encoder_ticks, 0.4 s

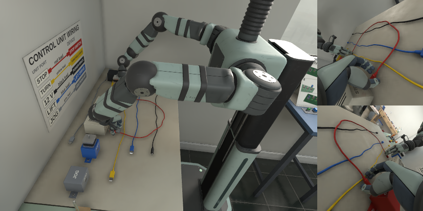R joints 98 23 8 69 -28 -44 -103, 499 -220 15, 1 -1 -100, -18 98 -1, 24, tips 13 21 104, 20 57 105, 6 58 105, -8 34 55. L joints 97 6 20 71 -18 -37 -100, 496 44 18, 2 0 -100, 31 95 1, 24, tips 13 -21 105, 20 -58 105, 5 -57 106, -8 -34 55. Torso joints 776. Base. Camera 339 646 660, -3 -79 -61, -99 -5 11
3168,2313,2141,2837,1728,1544,873,24,13,21,104,20,57,105,6,58,105,-8,34,55,3154,2113,2277,2850,1844,1624,915,24,13,-21,105,20,-58,105,5,-57,106,-8,-34,55,776,0,0,2048

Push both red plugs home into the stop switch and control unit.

3167,2312,2141,2836,1728,1544,872,25,13,21,104,20,59,105,6,57,105,-8,34,55,3151,2112,2277,2847,1844,1624,915,23,13,-21,105,20,-57,105,6,-57,106,-8,-34,55,776,0,0,2048
